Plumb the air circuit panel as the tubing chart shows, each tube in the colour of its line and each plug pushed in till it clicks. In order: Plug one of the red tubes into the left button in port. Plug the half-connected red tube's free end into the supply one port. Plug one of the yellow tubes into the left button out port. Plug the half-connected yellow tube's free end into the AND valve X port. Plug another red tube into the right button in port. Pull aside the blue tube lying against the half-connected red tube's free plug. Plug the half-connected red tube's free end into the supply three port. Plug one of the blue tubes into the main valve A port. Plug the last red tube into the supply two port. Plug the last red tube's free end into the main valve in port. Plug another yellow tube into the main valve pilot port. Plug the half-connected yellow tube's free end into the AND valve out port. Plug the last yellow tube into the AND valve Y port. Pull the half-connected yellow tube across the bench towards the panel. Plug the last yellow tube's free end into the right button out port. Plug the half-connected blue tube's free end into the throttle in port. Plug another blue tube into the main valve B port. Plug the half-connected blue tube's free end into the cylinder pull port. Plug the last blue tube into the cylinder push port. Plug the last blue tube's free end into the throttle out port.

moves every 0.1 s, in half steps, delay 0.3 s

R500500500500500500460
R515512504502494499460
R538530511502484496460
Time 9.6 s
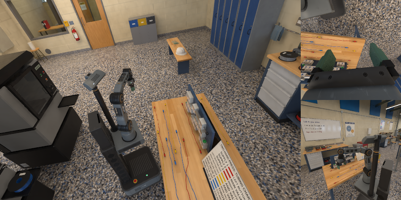C541 R420733566500600500461500592094e404695484

R563546518503476493500
R578558523504472492460
R585562523506468491460
R586564524506466491460
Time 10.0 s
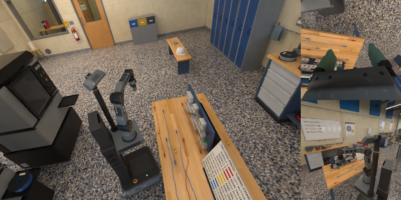C541 R425737567502600501453500589084e404695484

R586564524506466491460
R587566526506468491466
R586564524509468492500
R584564525509466492500
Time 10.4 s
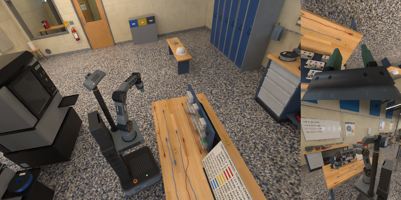C541 R443750573506600506434500575052e408696490

R584564525508466494500
R585564527508466494500
R587564526510468493500
R584564525510468493500
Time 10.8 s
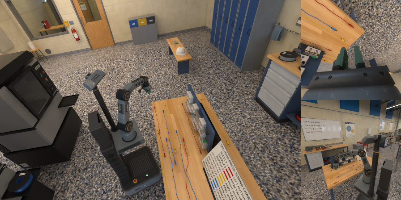C541 R464766579509599514416500554020e417700500

R584564525511466495500
R584564525511466498500
R579560524511470498500
R570556523509472496500
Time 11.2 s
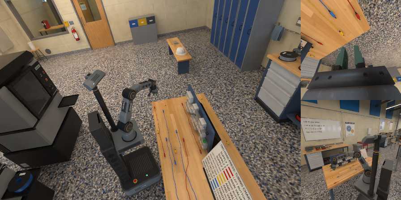C541 R480779583508597522406500534020e425705506

R555544518508478497500
R539530512506484498500
R523514506503490498500
R509504503502496499500
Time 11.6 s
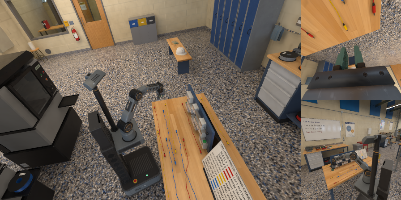C541 R496791588504596529401500512020e438715514

hold
hold
hold
B496500504
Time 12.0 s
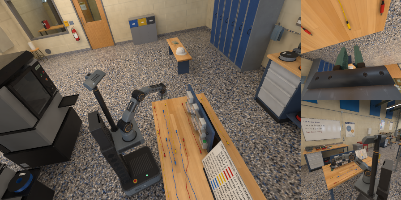C541 R500794589502595531400500506020e442720516

B486500513
B473499527
R493498500 B461499540
R494498502 B451498550
B444497557
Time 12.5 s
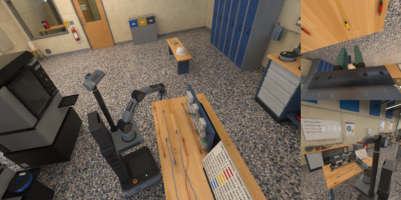C541 R494795591502595531400500504020e435720516

R497498499 B439496562
B437496561
B439497558
B444497553
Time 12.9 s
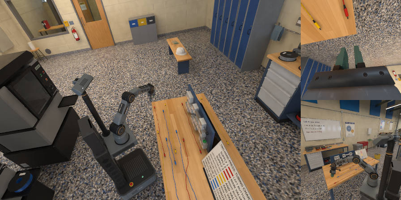C541 R459794596497595531400500491020e414720514

B452498547
B463498536
B475499523
R506502501 B488499510
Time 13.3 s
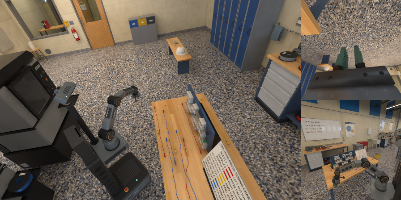C541 R412794594492595531404501473020e382720505

B502500501
B515500500
R504502502 B527500501
B537500502
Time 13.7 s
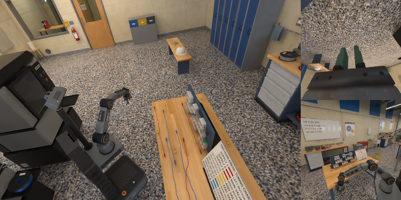C541 R392794590490595530406501466020e370720500

B547500503
B555500503
B561500502
B564500501
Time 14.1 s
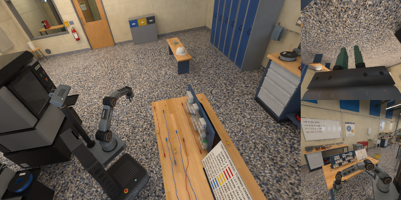C541 R401794599490595530406501466020e380720511

B566500501
B565500500
B562500500
B556500500
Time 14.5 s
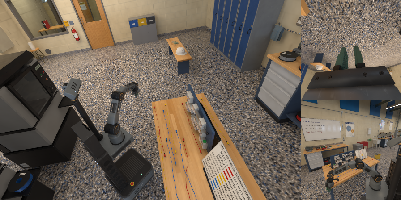C541 R417794616490595530406501466020e394720526

B548500500
B538500500
B528500500
B517500500
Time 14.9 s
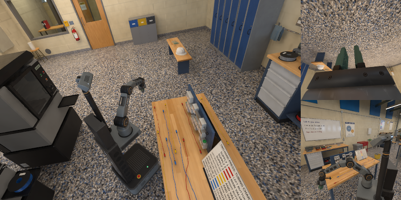C541 R437795638490595530406500466020e416720549

B506500498
B501500489
B502500476
B505500462
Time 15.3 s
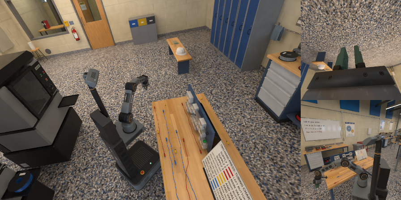C541 R444795646489595530406500465020e421720555

R504502499 B506500450
B507500441
B509499434
R503500501 B510499428
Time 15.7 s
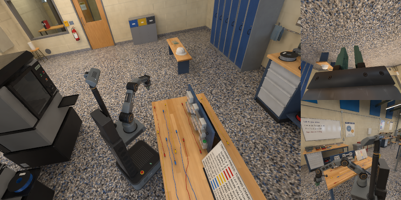C541 R457794642492595530404501473020e429720553

B510499425
R501498497500502500500 B510499425
B510499427
R500500500500500500500 B510499431
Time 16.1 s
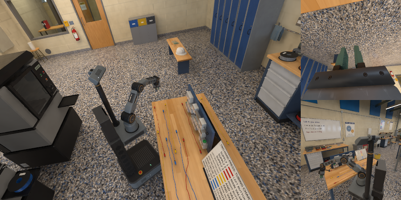C541 R486795630498595531400501490020e440720548

B509499437
B507499446
B506500456
R498498501 B504500468
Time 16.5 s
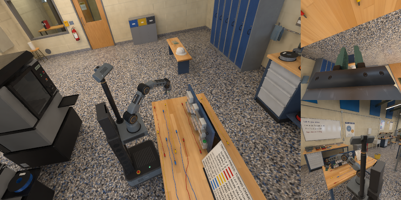C541 R521794605505595531401501516020e458720536

B502500481
R497500502
R497500502
hold
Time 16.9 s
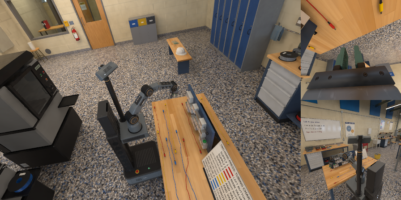C541 R535794591509595530404500527020e464720531

hold
hold
R500506500e500506500
R500520500e500520500
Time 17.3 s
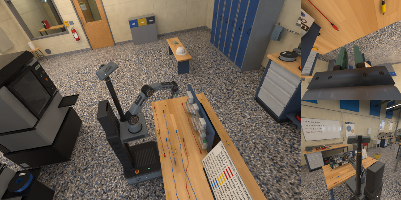C541 R536794590509595530404501528020e464720530

R500530500e500532500
R500528500e500530500
R500514500e500516500
hold
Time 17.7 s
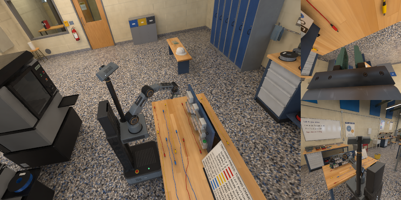C541 R536798590509595530404501528020e464724530

hold
hold
hold
R513522501502492499500
R527544501504484499500
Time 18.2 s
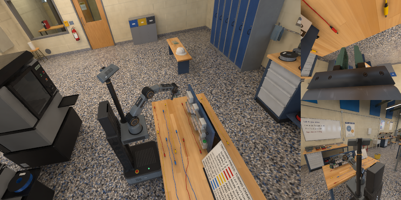C541 R536800590509595530404501528020e464726530

R542562501507476500500
R547568502509474499500
R543566503506476498500
R536558503506478498500
